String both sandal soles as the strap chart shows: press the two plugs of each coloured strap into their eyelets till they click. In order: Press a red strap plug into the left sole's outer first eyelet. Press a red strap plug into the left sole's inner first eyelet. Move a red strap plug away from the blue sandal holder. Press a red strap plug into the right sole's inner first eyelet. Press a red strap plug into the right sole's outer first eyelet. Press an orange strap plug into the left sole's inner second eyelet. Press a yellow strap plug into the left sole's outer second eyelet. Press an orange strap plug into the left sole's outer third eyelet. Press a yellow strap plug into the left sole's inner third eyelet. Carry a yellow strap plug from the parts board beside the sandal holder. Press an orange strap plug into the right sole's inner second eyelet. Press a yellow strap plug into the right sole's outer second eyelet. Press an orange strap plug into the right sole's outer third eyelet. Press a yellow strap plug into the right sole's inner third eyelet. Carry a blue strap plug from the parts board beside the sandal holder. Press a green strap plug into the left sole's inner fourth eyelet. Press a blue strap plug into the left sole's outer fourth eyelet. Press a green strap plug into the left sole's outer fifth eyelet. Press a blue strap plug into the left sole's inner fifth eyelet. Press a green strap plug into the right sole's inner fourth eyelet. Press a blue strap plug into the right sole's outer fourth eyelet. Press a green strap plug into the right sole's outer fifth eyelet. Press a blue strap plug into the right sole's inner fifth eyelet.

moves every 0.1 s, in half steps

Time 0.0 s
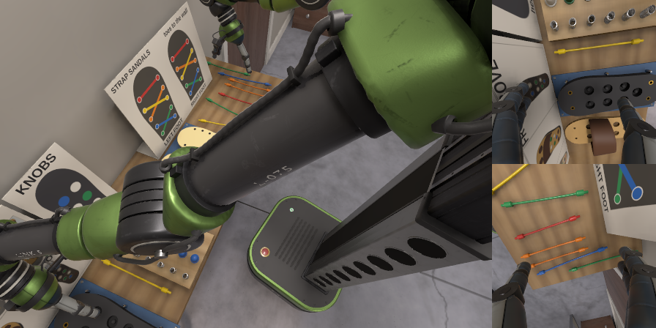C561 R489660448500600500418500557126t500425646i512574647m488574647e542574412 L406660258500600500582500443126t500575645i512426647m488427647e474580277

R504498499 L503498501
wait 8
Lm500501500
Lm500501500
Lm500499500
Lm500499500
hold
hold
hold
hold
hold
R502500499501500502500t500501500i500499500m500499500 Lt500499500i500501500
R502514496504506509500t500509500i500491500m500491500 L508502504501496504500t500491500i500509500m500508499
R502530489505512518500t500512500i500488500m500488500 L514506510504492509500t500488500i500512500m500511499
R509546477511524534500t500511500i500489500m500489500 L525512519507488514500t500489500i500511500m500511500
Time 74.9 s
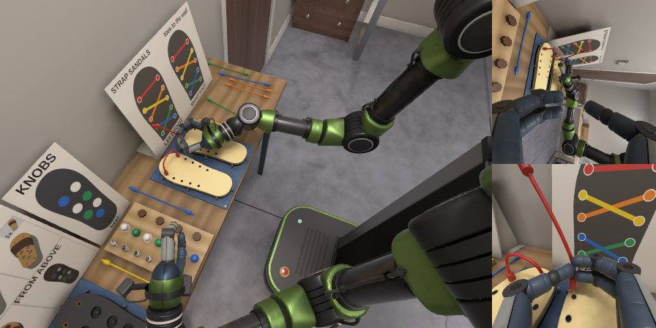C561 R448671371402517512510489599000t500493630i512506632m488508631e589657367 L465634286494527596505404527026t500522629i512479631m488479631e546656256

R503498501
hold
R504500502
R505506504
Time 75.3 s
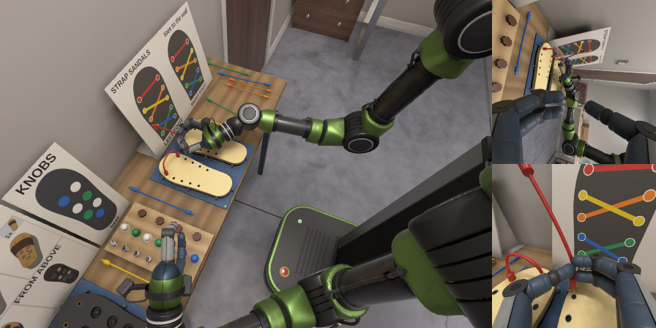C561 R448671371402517512510489599000t500493630i512506632m488508631e589657367 L465634286494527596505404527026t500522629i512479631m488479631e546656256

R506512506
R506512506
R504510502
R503508501
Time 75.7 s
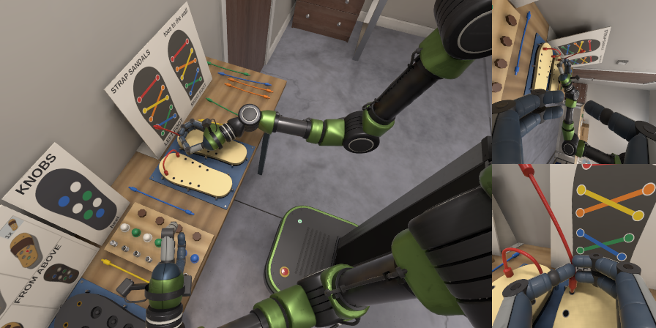C561 R448674372402517512510489599000t500493630i512506632m488508631e590657367 L465634286494527596505404527026t500522629i512479631m488479631e546656256

R502508499
R503506501
R504504499
hold
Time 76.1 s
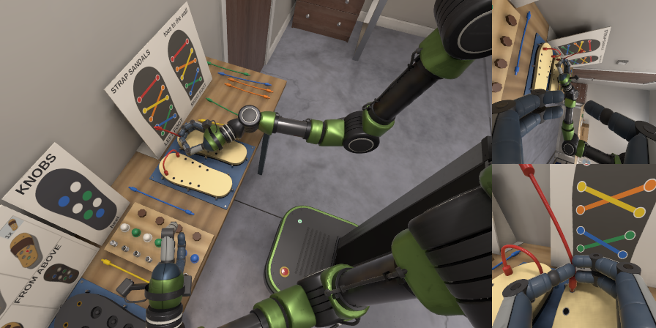C561 R449675372402517512510489599000t500493630i512506632m488508631e590657367 L465634286494527596505404527026t500522629i512479631m488479631e546656256

R504502499t500505497i500495497
Rt500503498i500496498m500497499
Rt500504497m500497498
Rt500505497i500495497
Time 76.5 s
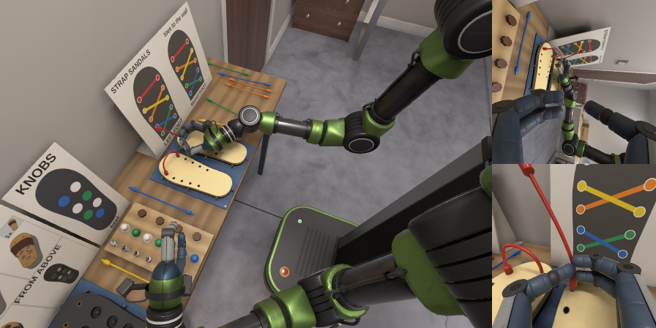C561 R449675372402517512510489599000t500493630i512506632m488508631e590657367 L465634286494527596505404527026t500522629i512479631m488479631e546656256

Rm500496498
hold
Rt500507495i500494496m500495497
R506502498t500509494i500492495m500493496
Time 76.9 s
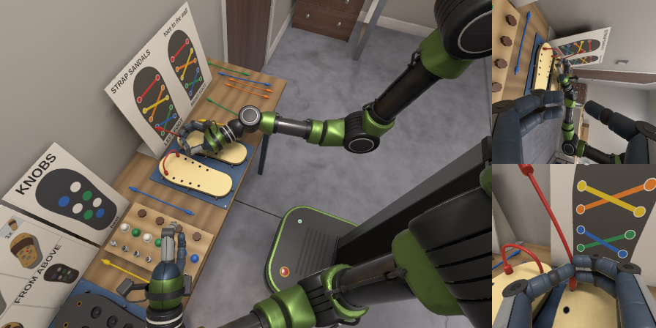C561 R449675372402517512510489599000t500493630i512506631m488508631e590657367 L465634286494527596505404527026t500522629i512479631m488479631e546656256

R508504497
R509506496
R508506497
R509510499
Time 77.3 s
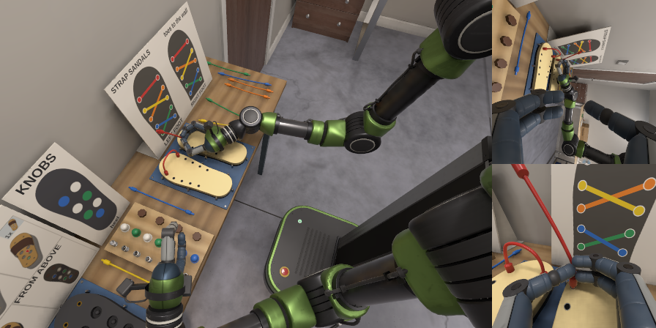C561 R450675372402517512510489599000t500493629i512506631m488508631e591657367 L465634286494527596506404527026t500522629i512479631m488479631e546656256

R507512500
R506516498
R504516499
R504518499
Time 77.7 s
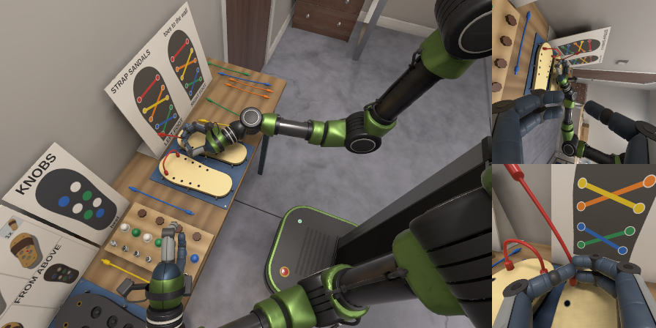C561 R450676372402517512510489599000t500494629i512506631m488509631e591657367 L465634286494527596506404527026t500522629i512479631m488479631e546656256

R504520499
R504520499
R503522498
hold
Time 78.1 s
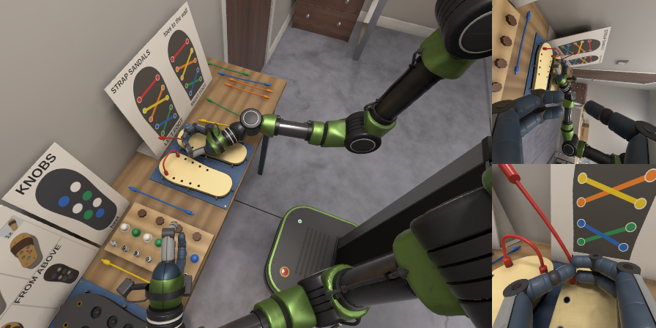C561 R450678372402517512510489599000t500494629i512506631m488509631e591657367 L465634286494527596505404527026t500522629i512479631m488479631e546656256

hold
hold
R504502499
R504496499t500502497i500499498m500497498
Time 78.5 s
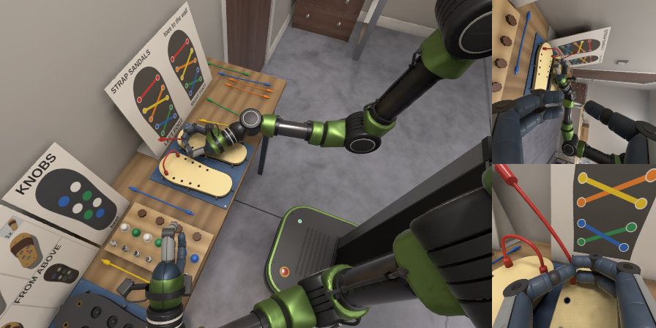C561 R450678372402517512510489599000t500494629i512506631m488509631e590657367 L465634286494527596505404527026t500522629i512479631m488479631e546656256

R506494498t500491499i500509499m500507499
Rt500484500i500516500m500512499
R512496499t500483502i500517501m500513500
R516494499
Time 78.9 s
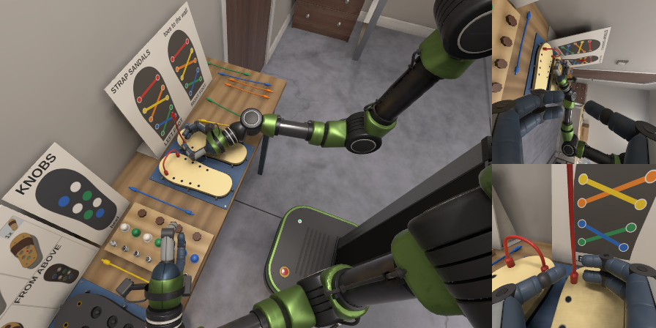C561 R451677371402518512510489599024t500479629i512520631m488520630e591657367 L465634286494527596505404527026t500522629i512479631m488479631e546656256

R528494498t500495500i500505500
R538492496t500499500
R550484495
R559480494
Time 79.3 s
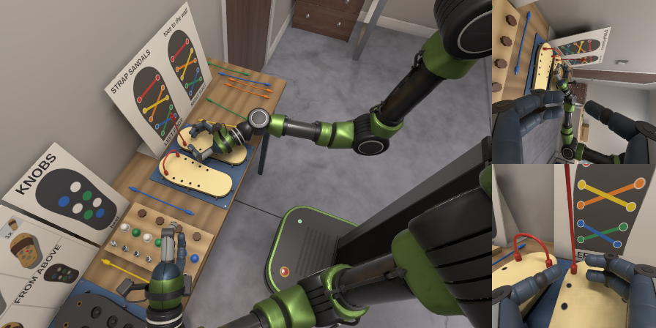C561 R457676371402518512510489599029t500476629i512523631m488523631e597658366 L465634286494527596505404527026t500522629i512479631m488479631e546656256

R545482496
R525488498
hold
hold
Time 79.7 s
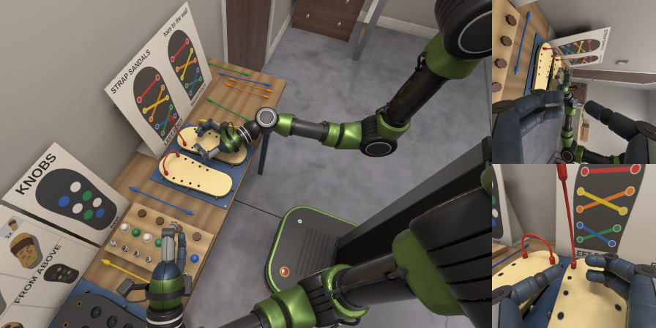C561 R461674370402517512510489599029t500476630i512523631m488523631e602658365 L465634286494527596505404527026t500522629i512479631m488479631e546656256

hold
hold
hold
R506486501514498500500t500495500i500505500m500505500
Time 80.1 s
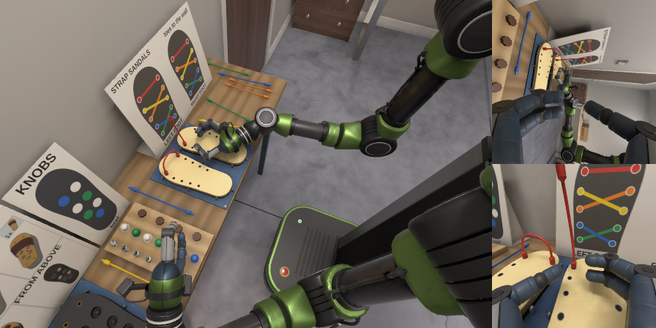C561 R461674370402517512510489599029t500476630i512523631m488523631e602658365 L465634286494527596505404527026t500522629i512479631m488479631e546656256

R507472503532496500500
R499462503554492498500
R491462504570490496500
R484466506579490492500
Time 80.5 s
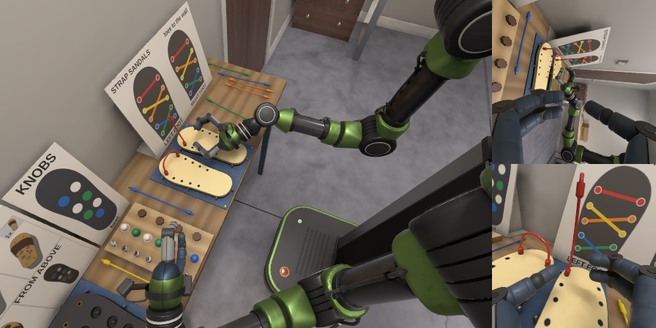C561 R461668370402515512505458591039t500472630i512527631m488527631e602658365 L465634286494527596505404527026t500522629i512479631m488479631e546656256

R486470507585492491500
R489474505586496488500
R493476504586498488500
R497476502585500486500
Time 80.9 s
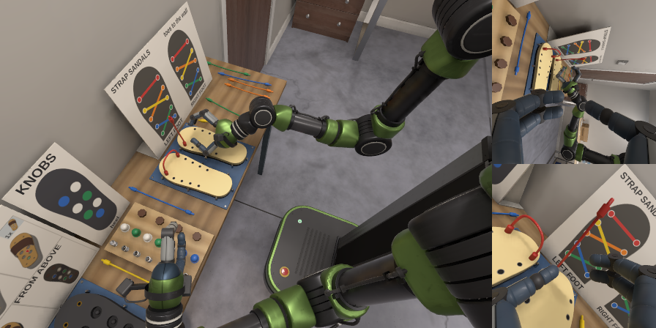C561 R458664371402514516499420559039t500471630i512528631m488527631e598658365 L465634286494527596505404527026t500522629i512479631m488479631e546656256

R500474500585500486500
R503474498586502485500
R505474497588502487500
R506474494588502487500
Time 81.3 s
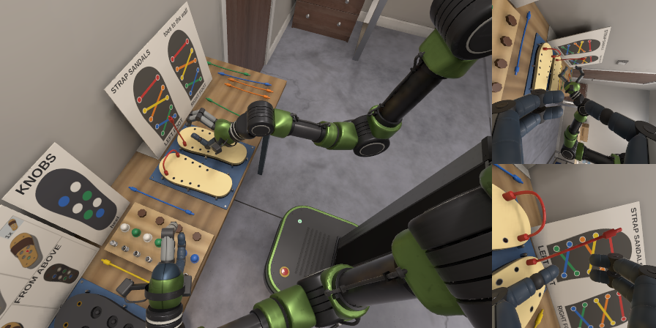C561 R459661371403512522492402519039t500471630i512528631m488527631e595657364 L465634286494527596505404527026t500522629i512479631m488479631e546656256

R504474492586502488500
R503474491586504488500
R503476493586504488500
R501478494585506486500
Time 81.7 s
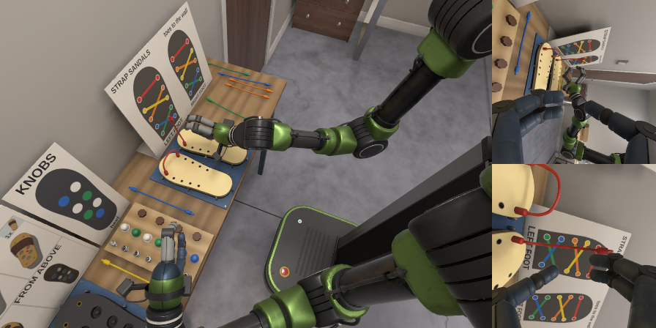C561 R459656370404506528484409463039t500471630i512528631m488527631e592657363 L465634286494527596505404527026t500522629i512479631m488479631e546656256

R499478496585506486500
R498482494585506483500
R498484494585506483500
R500486493585508483500
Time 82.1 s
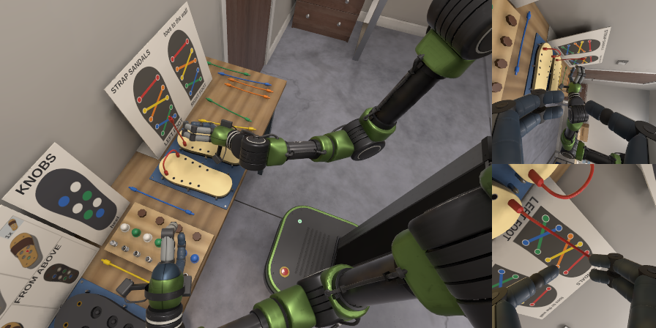C561 R458653369405499533474440425039t500471630i512528631m488527631e589657361 L465634286494527596505404527026t500522629i512479631m488479631e546656256

R500488493585508483500
R501492490584508482500
R499494488581508481500
R498498489574508484500
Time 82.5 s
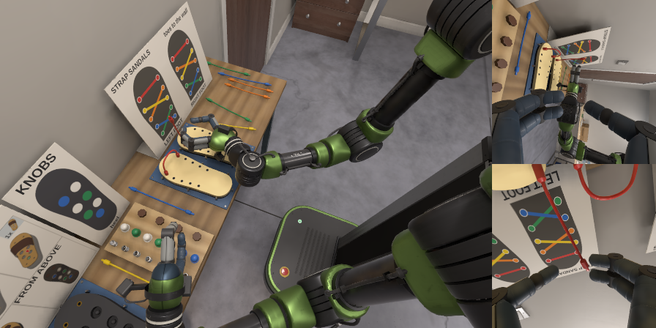C561 R458652367406494535467480408039t500471630i512528631m488527631e586656359 L465634286494527596505404527026t500522629i512479631m488479631e546656256

R496502491563506486500
R491502494548504489500
R487502499533502492500
R489500502518502495500
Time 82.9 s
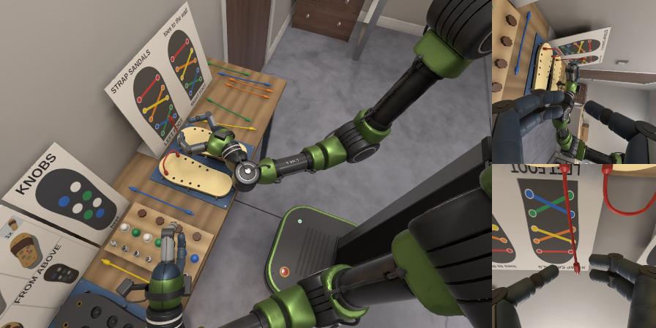C561 R456652366407490535464514408039t500471630i512528631m488527631e584655358 L465634286494527596505404527026t500522629i512479631m488479631e546656256

hold
hold
hold
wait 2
R491498504501500502500t500505500i500495500m500495500
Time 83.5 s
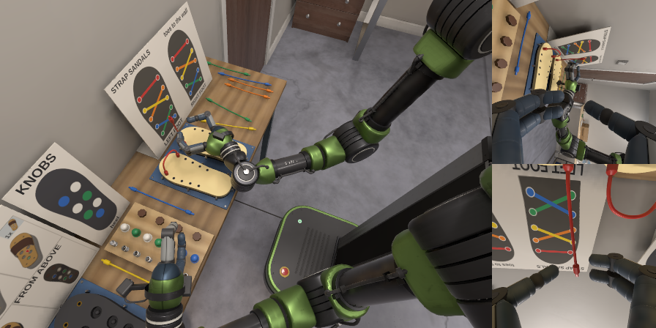C561 R455652366407490535464516408039t500471630i512528631m488527631e583655358 L465634286494527596505404527026t500522629i512479631m488479631e546656256

R478496507
R466494511503500501500t500505500i500495500m500495500
R463492513t500505500i500495500m500495500
R469494511t500505500i500495500m500495500
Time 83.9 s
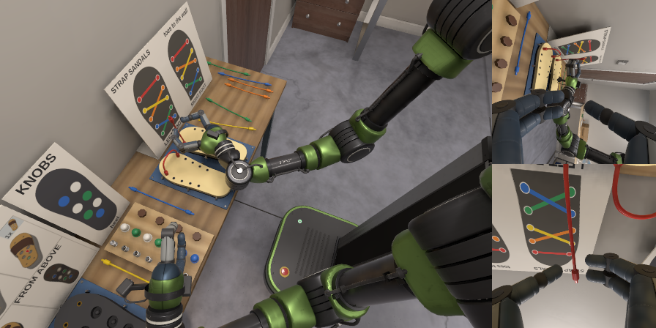C561 R450652367407489535464517408028t500477630i512522631m488522631e578654357 L465634286494527596505404527026t500522629i512479631m488479631e546656256

R478494510t500505500i500495500m500495500
R488498508t500505500i500495500m500495500
Rt500505500i500495500m500495500
Rt500505500i500495500m500495500
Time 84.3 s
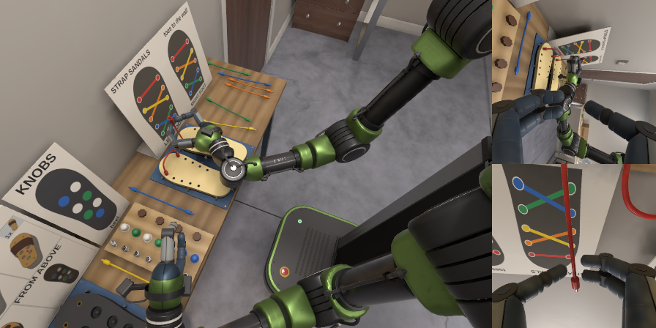C561 R447651369407489535464517408016t500483630i512516631m488516631e575653357 L465634286494527596505404527026t500522629i512479631m488479631e546656256

Rt500505500i500495500m500495500
R503498501t500505500i500495500m500495500
Rt500505500i500495500m500495500
Rt500505500i500495500m500495500
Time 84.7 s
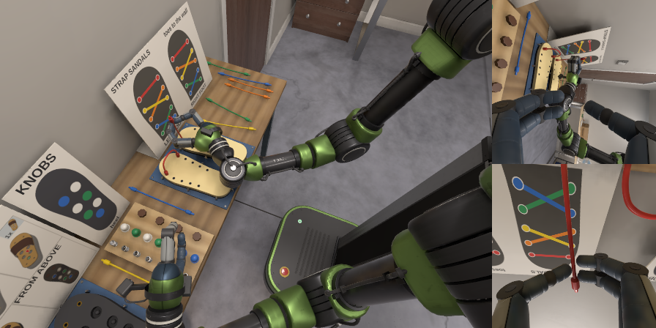C561 R447651369407489535464517408005t500489630i512511631m488511631e575653357 L465634286494527596505404527026t500522629i512479631m488479631e546656256

Rt500505500i500495500m500495500
Rt500506500i500495500m500497500
Rt500501499i500494499m500500499
Rt500502498i500498498m500498498
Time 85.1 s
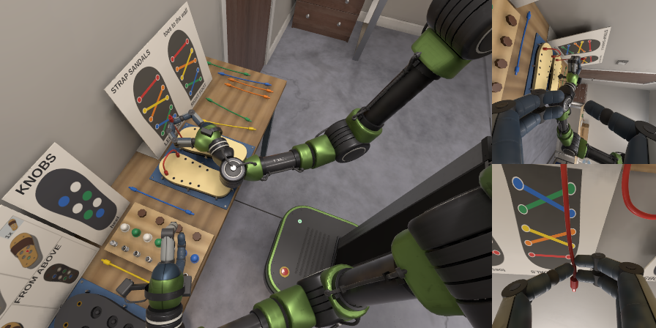C561 R447651369407489535464517408001t500491631i512509632m488510632e575653357 L465634286494527596505404527026t500522629i512479631m488479631e546656256

Rt500505496i500496497m500495497
hold
R504498502493500504500
R506498508481500508500
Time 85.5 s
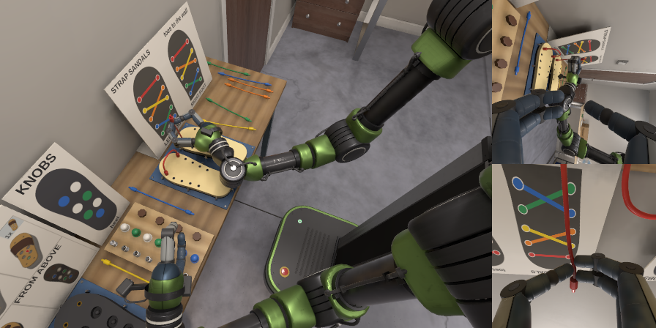C561 R447651369407489535464516408001t500491630i512508631m488509631e575653357 L465634286494527596505404527026t500522629i512479631m488479631e546656256

R507498514462502516500
R512500521442502525500
R512502525428504529500
R515506529420504532500
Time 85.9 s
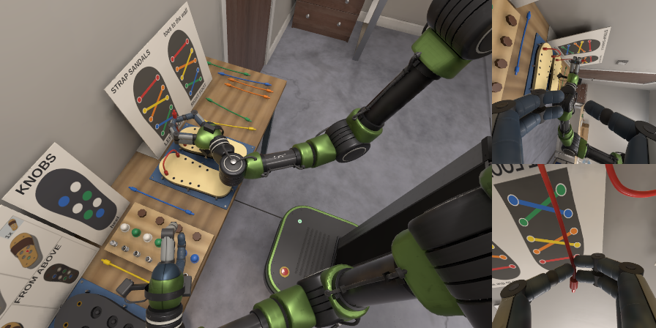C561 R448651371408488538463491408001t500491630i512508631m488509631e576653357 L465634286494527596505404527026t500522629i512479631m488479631e546656256

R516508530419504530500
R516510530419504530500t500506497i500496498m500495498
R515510529418504529500i500495498
R515512529416504530500t500507496i500495497m500494497
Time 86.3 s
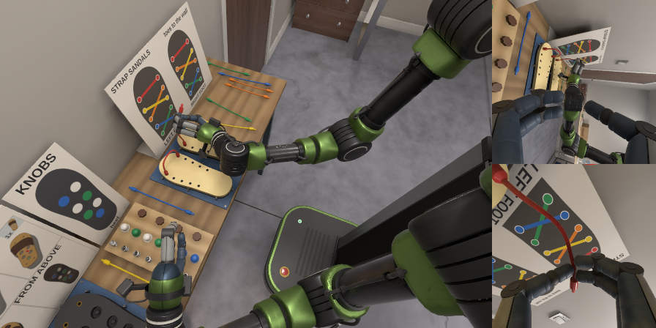C561 R451653377412492546468439428000t500491630i512508631m488509631e578654359 L465634286494527596505404527026t500522629i512479631m488479631e546656256

R513514527416504530500i500494497
R513516527418504529500t500508496
R512518525418502529500
R514520524418502529500
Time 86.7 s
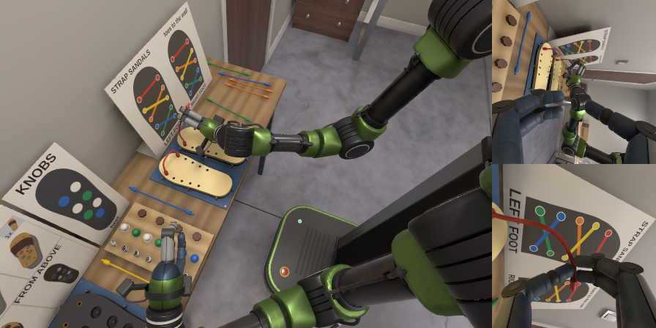C561 R452656381414501550480408467000t500492630i512508631m488509631e581655361 L465634286494527596505404527026t500522629i512479631m488479631e546656256

R514520524418500529500
R514522524418500529500
R513522523418500529500
R512522521418500529500
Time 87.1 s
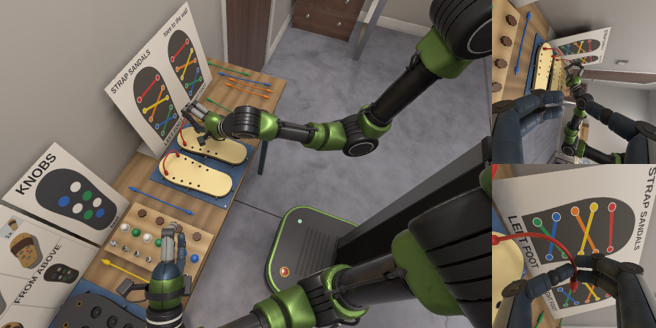C561 R454660385413509549495401509000t500492630i512508631m488509631e587656364 L465634286494527596505404527026t500522629i512479631m488479631e546656256

R510522518416498530500
R508524516416498530500
R507524514416498530500
R508524512418496529500
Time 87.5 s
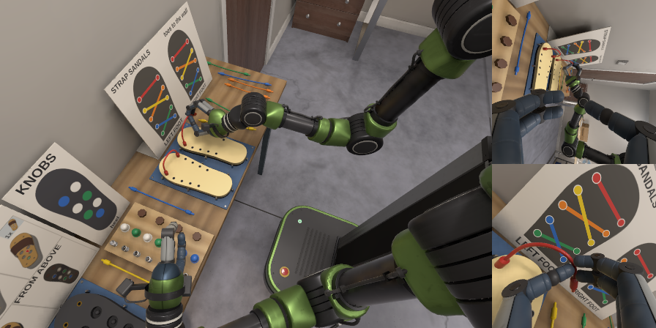C561 R455665388411517541512421559000t500492630i512508631m488509631e592657366 L465634286494527596505404527026t500522629i512479631m488479631e546656256

R507524510421496529500
R506524508424496530500
R506520506431498527500
R505518504441498523500t500506496
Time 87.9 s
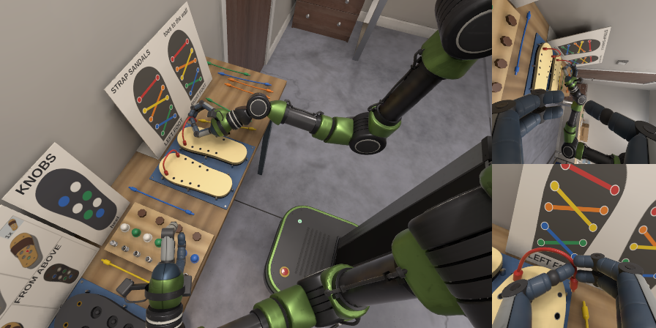C561 R456669389407519531521457588000t500492630i512508631m488509631e595657367 L465634286494527596505404527026t500522629i512479631m488479631e546656256

R503512501455498519500i500496498
R501510502466498513500t500504497i500497498m500496498
R503504501478498510500
R503502501
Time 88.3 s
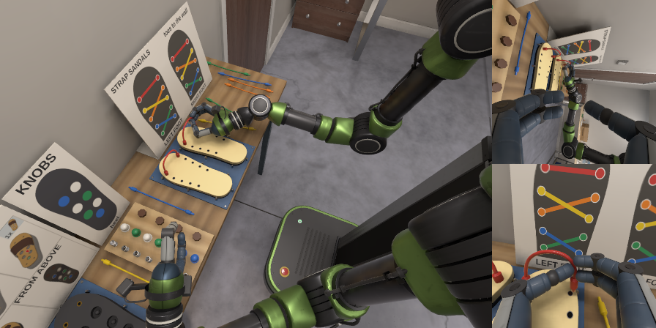C561 R456671389405517527523481595000t500491630i512508631m488509631e596657367 L465634286494527596505404527026t500522629i512479631m488479631e546656256

hold
hold
hold
R501504497
R498508497
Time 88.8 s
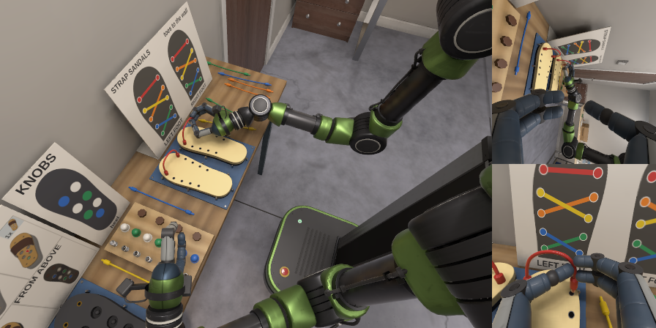C561 R456672389405516526523482596000t500491630i512508631m488509631e596657367 L465634286494527596505404527026t500522629i512479631m488479631e546656256

R498510497
R499508498
R500508500
R501508502
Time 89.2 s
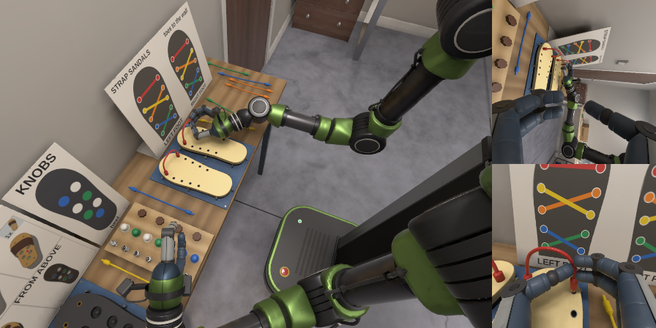C561 R455673388405516526523482596000t500491630i512508631m488509631e596657367 L465634286494527596505404527026t500522629i512479631m488479631e546656256

R501506502
R501504502
R503502501
hold
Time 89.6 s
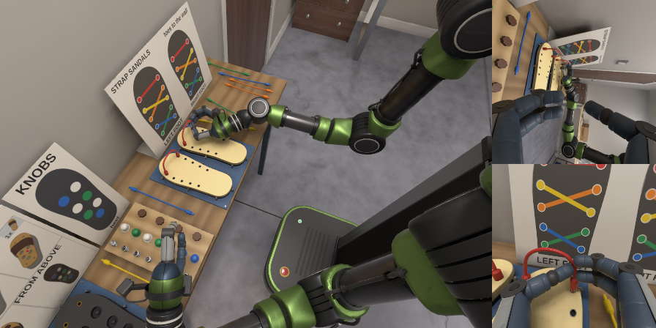C561 R455674388405516526523482596000t500491630i512508631m488509631e595657367 L465634286494527596505404527026t500522629i512479631m488479631e546656256

hold
hold
Rt500505497m500495498
R503502501t500506497i500496498
R503504501t500507496i500495497m500494497
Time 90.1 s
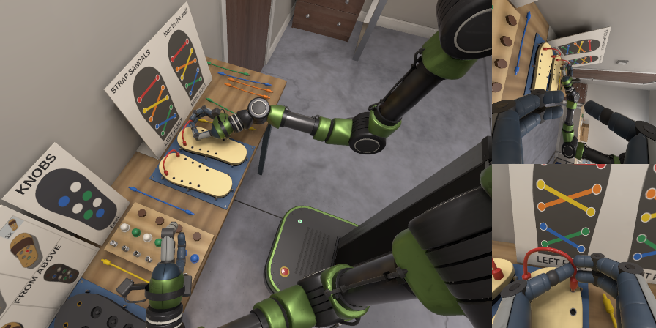C561 R455675388405516526523482596000t500491630i512508631m488509631e596657367 L465634286494527596505404527026t500522629i512479631m488479631e546656256

R504506502t500508495
R504506502i500494497m500493497
R506510501t500509494i500493496m500492496
R504512499t500510494
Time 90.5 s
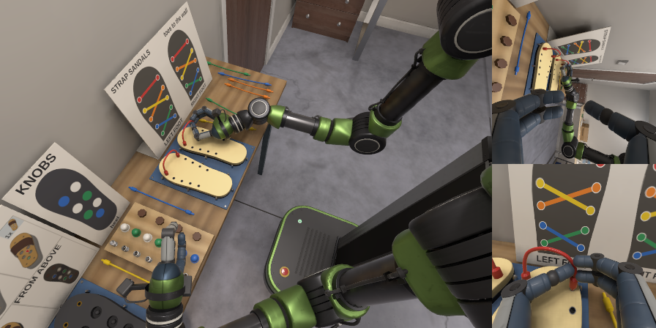C561 R456675389405516526523482596000t500492630i512507631m488509631e596657367 L465634286494527596505404527026t500522629i512479631m488479631e546656256

R504516499499500498500i500493496m500491496
R502516499
R502520499t500510494
R503522498
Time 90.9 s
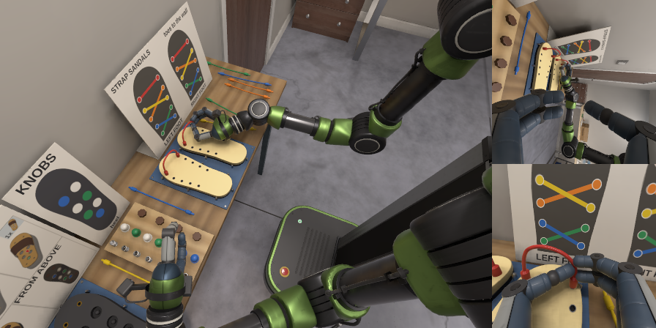C561 R456676389405516526523482596000t500492630i512507631m488509631e595657367 L465634286494527596506404527026t500522629i512479631m488479631e546656256

R504522499
R504524499
hold
hold
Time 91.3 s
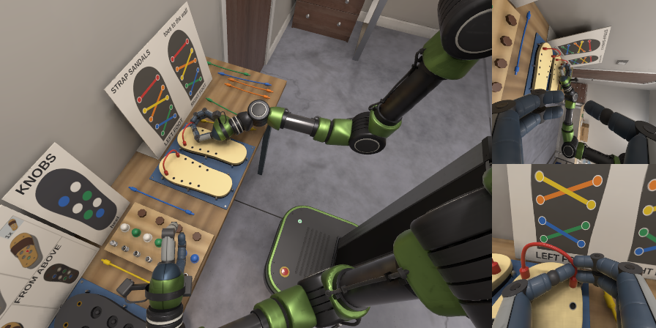C561 R456678389405516526523482596000t500492630i512507631m488509631e595657367 L465634286494527596506404527026t500522629i512479631m488479631e546656256

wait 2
R504506499t500507495i500495497m500493497
R504496499t500496498i500505499m500503499
R504494499t500484500i500515500m500514500
R506496498t500482500i500517500m500513499
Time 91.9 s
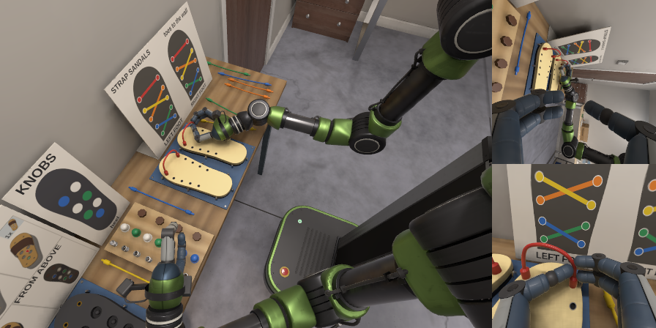C561 R456677389405518526523483596006t500488629i512511630m488512631e596657367 L465634286494527596505404527026t500522629i512479631m488479631e546656256

R511494498t500483501i500517501m500515500
R516494494t500491500i500509500
R526492492t500497500
R537492490
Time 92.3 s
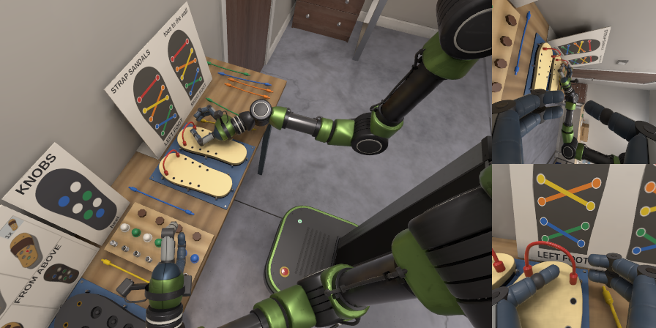C561 R458677388405517526523483596037t500472630i512526631m488526631e598658366 L465634286494527596506404527026t500522629i512479631m488479631e546656256

R550486488
R557476488503498501500
R554464502522488497500
R543456521544474494500
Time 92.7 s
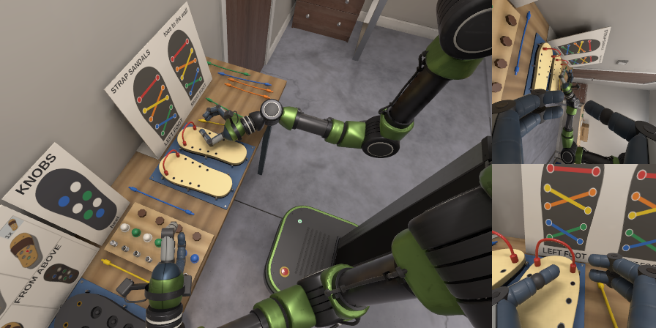C561 R466673386405517525521480596037t500473630i512527631m488527631e606658364 L465634286494527596505404527026t500522629i512479631m488479631e546656256

R529460543563464489500
R518470555569458485500
R513482562571458481500
R513488566572456478500
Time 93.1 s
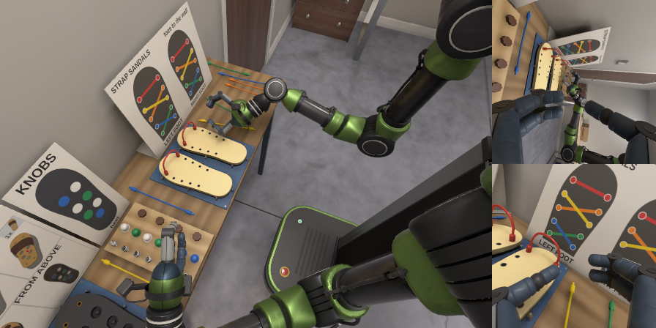C561 R470668394402517509498444583037t500473630i512527630m488527631e602658366 L465634286494527596505404527026t500522629i512479631m488479631e546656256

R518494565571456476500
R521496568570454475500
R524502568566452472500
R527506569564452469500
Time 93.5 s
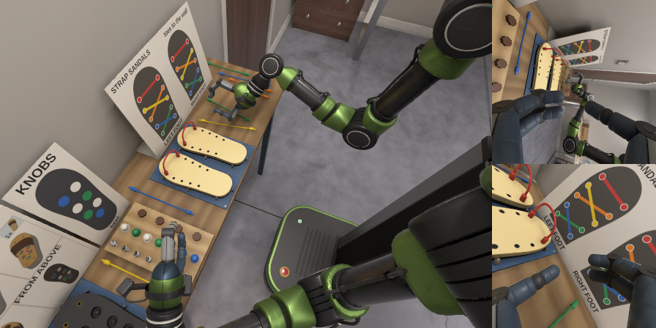C561 R473667403404528494473421555037t500473630i512527630m488527631e592657372 L465634287494527596505404527026t500522629i512479631m488479631e546656256

R529510568563450468500
R529514565560448467500
R527518561559446465500
R523522559556446465500
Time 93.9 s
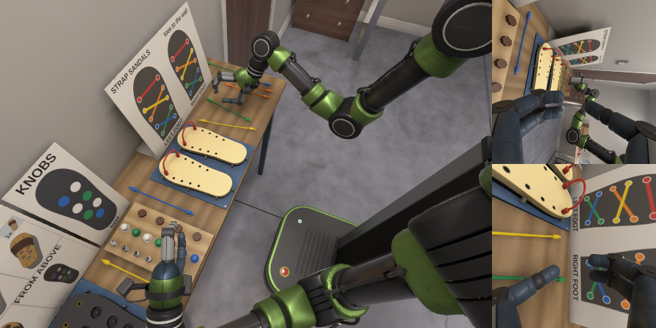C561 R478670415417552480446416507037t500473630i512527630m488527631e582654380 L465634287494527596505404527026t500522629i512479631m488479631e546656256

R522524558555444463500
R520526559554444461500
R520526559552444460500
R521524560552444460500
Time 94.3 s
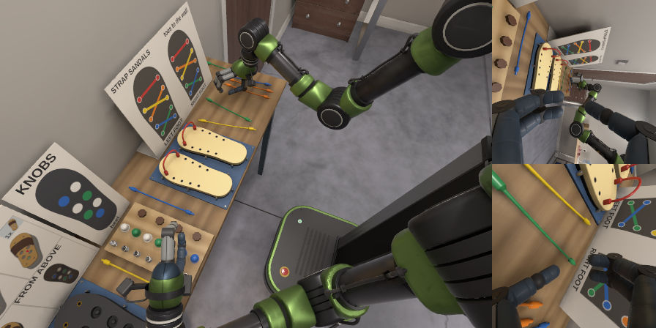C561 R482676425439575476435434462037t500473630i512527630m488527631e573650386 L465634287494527596505404527026t500522629i512479631m488479631e546656256

R520520561551444458500
R522516565551444454500
R520510566550444452500
R520506566547446451500
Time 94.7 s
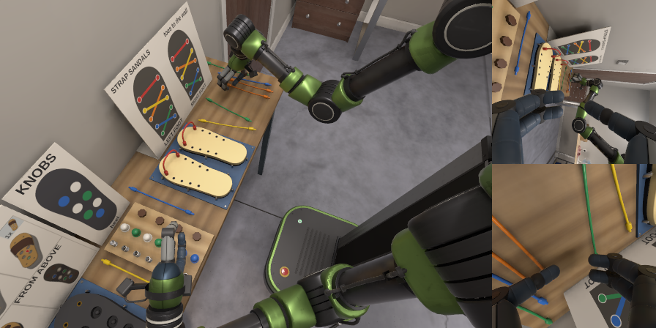C561 R487679436467593485440467427037t500473630i512527630m488527631e565646388 L465634287494527596505404527026t500522629i512479631m488479631e546656256

R517504561543452457500
R513504552536460461500
R509512538529472471500
R507518524518480480500
